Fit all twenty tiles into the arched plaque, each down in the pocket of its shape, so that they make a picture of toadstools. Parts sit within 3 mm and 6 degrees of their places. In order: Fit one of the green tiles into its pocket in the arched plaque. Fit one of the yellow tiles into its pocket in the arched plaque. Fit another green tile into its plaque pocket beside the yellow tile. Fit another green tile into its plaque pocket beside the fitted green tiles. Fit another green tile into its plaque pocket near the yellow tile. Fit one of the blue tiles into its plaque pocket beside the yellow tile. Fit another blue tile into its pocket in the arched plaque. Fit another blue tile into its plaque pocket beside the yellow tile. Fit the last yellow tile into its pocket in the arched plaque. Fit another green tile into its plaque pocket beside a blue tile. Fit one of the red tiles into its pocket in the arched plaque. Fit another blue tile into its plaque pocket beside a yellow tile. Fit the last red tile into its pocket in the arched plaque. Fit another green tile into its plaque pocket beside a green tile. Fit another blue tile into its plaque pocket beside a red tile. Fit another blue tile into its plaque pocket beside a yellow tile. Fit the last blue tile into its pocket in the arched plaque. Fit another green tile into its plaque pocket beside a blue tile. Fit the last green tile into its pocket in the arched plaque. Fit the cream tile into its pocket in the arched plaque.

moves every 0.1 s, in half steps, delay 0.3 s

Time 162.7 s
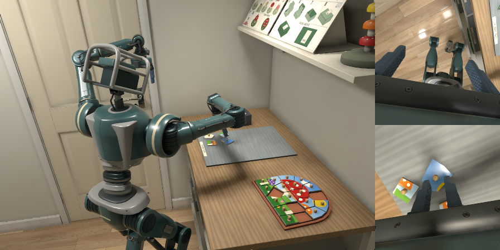C526 R540695607527596497490500400025e542636535 L432617627500600499586500448110e360578611

hold
R506518499
R510536499
R512542497
R510532497
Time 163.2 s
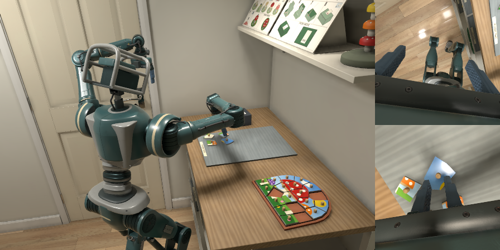C526 R539695608527596498490501401025e542636537 L432617627500600499586500448110e360578611

R506520499
R504510500
hold
R500502500
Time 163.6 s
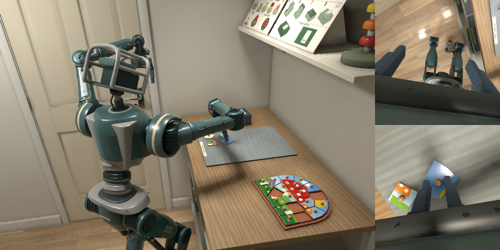C526 R541703608527596498490500401025e542640537 L432617627500600499586500448110e360578611

R500500500500500500475
hold
R500500500
hold
hold
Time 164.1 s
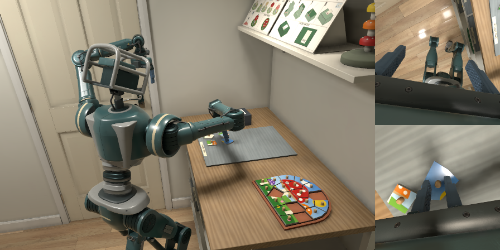C526 R542704608527596498490500401024e542640536 L432617627500600499586500448110e360578611

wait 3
R502488498
R505474491500498500500
R519458474500492500500
R532452450498488500500
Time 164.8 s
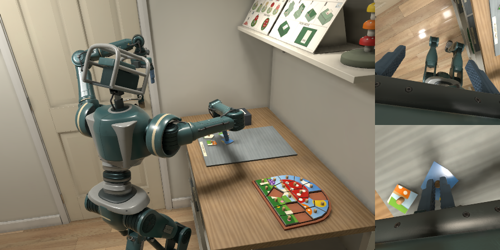C526 R542704608527596497489500401010e542640537 L432617627500600499586500448110e360578611

R544456428498484500500
R553466415500482500500
R558476409500480500500
R558484407500480500500
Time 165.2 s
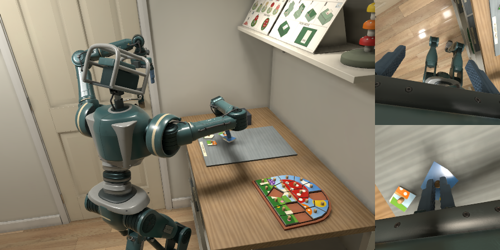C526 R545696603528596499495500400010e544637530 L432617627500600499586500448110e360578611

R558490407498480500500
R560492406498480500500
R560494406500480500500
R560494406500480500500
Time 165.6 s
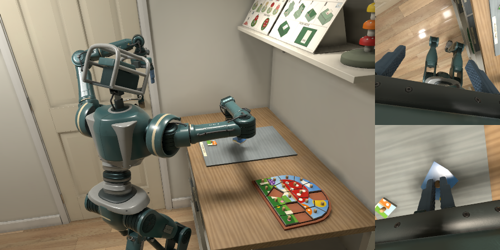C526 R557691584528596503509501400010e548636508 L432617627500600499586500448110e360578611

R557496405498482500500
R557498405498482500500
R560502406500480500500
R560502406500480500500
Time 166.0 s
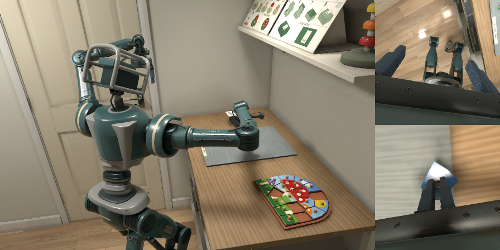C526 R570689564527596507523500403010e546637486 L432617627500600499586500448110e360578611

R559502405500480500500
R557502405500480500500
R560504406498480500500e469508455
R560504406498480500500e474512463 Le502502498
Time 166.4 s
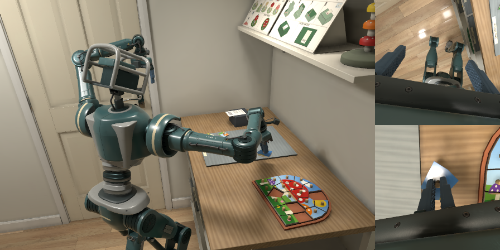C526 R580689547526596510535500406010e540638469 L432617627500600499586500448110e360578611

R558504407500478500500
R557504405500478500500
R557506405498480498500
R560508406498480498500
